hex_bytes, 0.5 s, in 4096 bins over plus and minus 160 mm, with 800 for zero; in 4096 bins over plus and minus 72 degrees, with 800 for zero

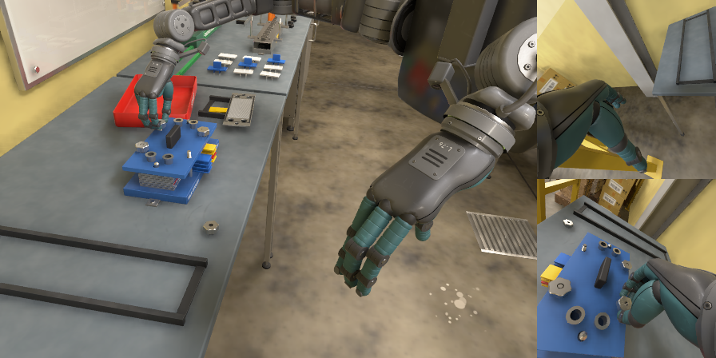R -234 441 877, 1 100 0, -41 0 -91, 22, tips 14 28 124, 24 64 125, 6 65 125, -10 43 56. L 146 304 325, 0 100 0, 85 0 53, 96, tips 15 12 123, 21 -106 124, 4 -106 125, -12 -107 122. Base. Camera 533, 3 56 83, 100 -5 0

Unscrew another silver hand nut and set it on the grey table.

7F280B7DB7FF7FD2B2ECD800800800800800800800800800800800800800800800800800800000800800800800800800800800800800800800800800800
